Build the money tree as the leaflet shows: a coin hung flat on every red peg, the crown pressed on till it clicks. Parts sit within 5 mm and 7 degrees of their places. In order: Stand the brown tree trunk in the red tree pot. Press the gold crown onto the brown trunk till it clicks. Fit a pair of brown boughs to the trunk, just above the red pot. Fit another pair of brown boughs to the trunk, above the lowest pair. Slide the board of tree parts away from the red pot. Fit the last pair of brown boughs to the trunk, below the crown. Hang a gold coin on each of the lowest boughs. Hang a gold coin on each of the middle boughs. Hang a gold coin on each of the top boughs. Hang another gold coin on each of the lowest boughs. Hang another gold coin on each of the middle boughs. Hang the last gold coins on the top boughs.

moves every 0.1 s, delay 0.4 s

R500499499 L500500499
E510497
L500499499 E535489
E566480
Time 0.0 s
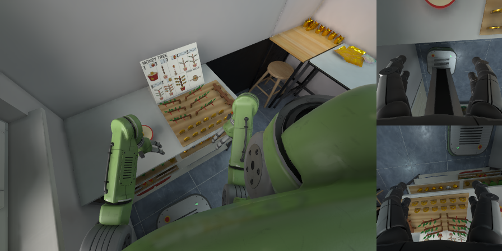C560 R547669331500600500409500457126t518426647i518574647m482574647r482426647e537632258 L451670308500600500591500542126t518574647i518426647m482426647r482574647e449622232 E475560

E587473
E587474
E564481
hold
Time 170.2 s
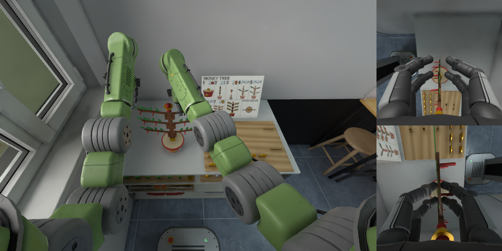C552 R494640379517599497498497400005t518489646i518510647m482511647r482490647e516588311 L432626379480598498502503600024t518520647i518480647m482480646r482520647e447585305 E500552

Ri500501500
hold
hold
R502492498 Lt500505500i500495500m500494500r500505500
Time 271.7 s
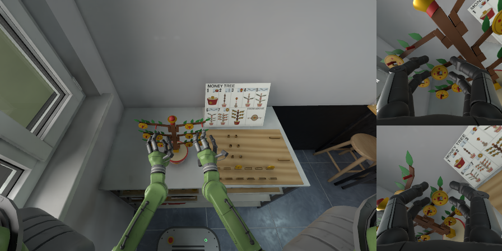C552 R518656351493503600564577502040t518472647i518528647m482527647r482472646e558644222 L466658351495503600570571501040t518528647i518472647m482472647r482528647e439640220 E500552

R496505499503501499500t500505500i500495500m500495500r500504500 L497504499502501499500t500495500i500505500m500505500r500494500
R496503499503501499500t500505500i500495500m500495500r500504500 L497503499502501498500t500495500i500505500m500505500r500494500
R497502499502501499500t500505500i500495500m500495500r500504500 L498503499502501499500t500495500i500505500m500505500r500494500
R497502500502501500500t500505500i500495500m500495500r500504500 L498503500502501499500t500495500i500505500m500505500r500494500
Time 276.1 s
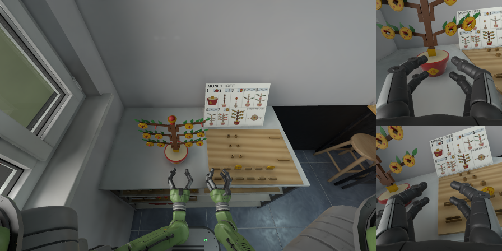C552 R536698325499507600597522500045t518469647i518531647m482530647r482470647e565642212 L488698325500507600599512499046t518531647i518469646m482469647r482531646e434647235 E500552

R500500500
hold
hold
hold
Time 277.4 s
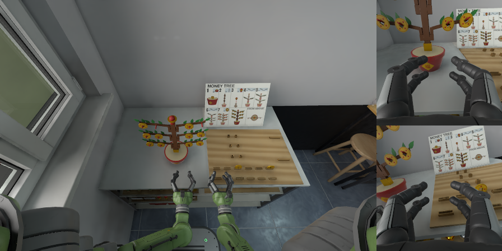C552 R539701323499509600599517499045t518469647i518531647m482530647r482470647e563641211 L492701323500509600600505499046t518531647i518469646m482469647r482531646e437648238 E500552

B504455499
B504448499
B504443500
L500500500 B505440500
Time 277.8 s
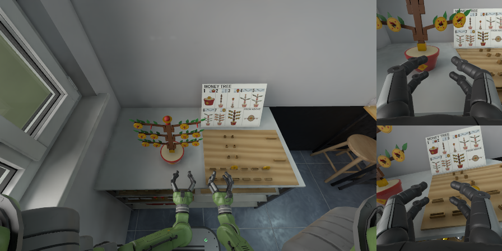C552 R540701323499509600599516499045t518469647i518531647m482530647r482470647e563641211 L493702323500509600600504499046t518531647i518469646m482469647r482531646e437648238 E500552

B505438499
B505438499
B505440500
B504443500
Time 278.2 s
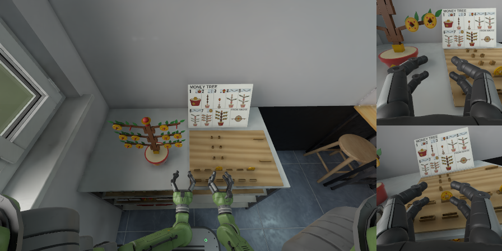C552 R539701323499509600599516499045t518469647i518531647m482530647r482470647e563641211 L492702323500509600600504499046t518531647i518469646m482469647r482531646e437648238 E500552

B504448499
B504454499
B503461500
B502470500
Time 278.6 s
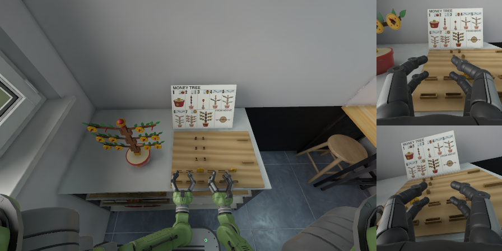C552 R539702323499509600599517499045t518469647i518531647m482530647r482470647e559641211 L491702323500509600600505499046t518531647i518469646m482469647r482531646e433648237 E500552

B502480500
B501490500
hold
hold
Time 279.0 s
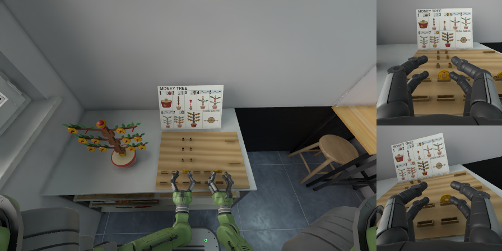C552 R538702323499509600599517499045t518469647i518531647m482530647r482470647e562641211 L491702323500509600600505499046t518531647i518469646m482469647r482531646e435648238 E500552

hold
hold
hold
hold
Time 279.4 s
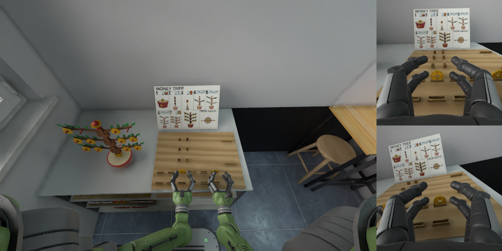C552 R538702323499509600599517500045t518469647i518531647m482530647r482470647e562641211 L491702323500509600600505499046t518531647i518469646m482469647r482531646e435648237 E500552

hold
hold
hold
R499505505 L498505504500500499500
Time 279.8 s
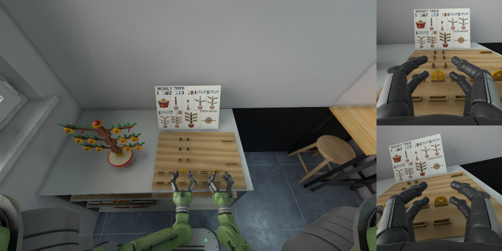C552 R539701323499509600599516499045t518469647i518531647m482530647r482470647e563641211 L492702323500509600600504499046t518531647i518469646m482469647r482531646e437648238 E500552

R498511510 L498512509
R498516515500499501500 L497517514500499498500
R498518517 L497519516
R499515516 L497515515500499498500
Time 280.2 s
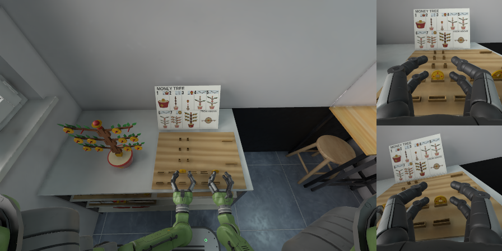C552 R539702323499509600599516499045t518469647i518531647m482530647r482470647e563641211 L492702324500509600600504499046t518531647i518469646m482469647r482531646e437648238 E500552

R499510512 L498510511
R499507509 L499506508
R500505507500500500500 L500505507
hold
